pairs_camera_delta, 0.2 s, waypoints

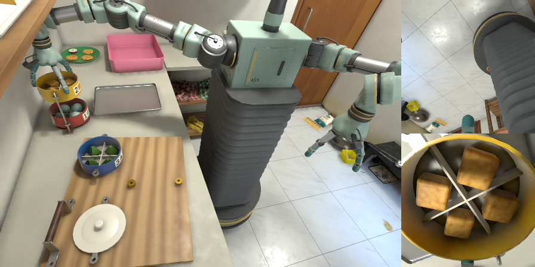R -584 -209 904, -10 72 69, -73 -52 44, 142, tips 0 -82 146, 68 38 146, -72 41 145. L 424 58 722, -10 72 69, -98 5 -20, 142, tips 0 82 147, 71 -41 147, -71 -41 147. Base. Camera 732, 10 -72 -69

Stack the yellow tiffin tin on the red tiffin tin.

R: position x=-4 y=+26 z=+24 grip=-11 thumb thumb_x=-3 thumb_y=+21 thumb_z=+5 index index_x=-22 index_y=-14 index_z=+5 middle middle_x=+28 middle_y=-17 middle_z=+7 | L: position x=+0 y=+0 z=+0 | base forward=+0 left=+0 turn_left=+0.0
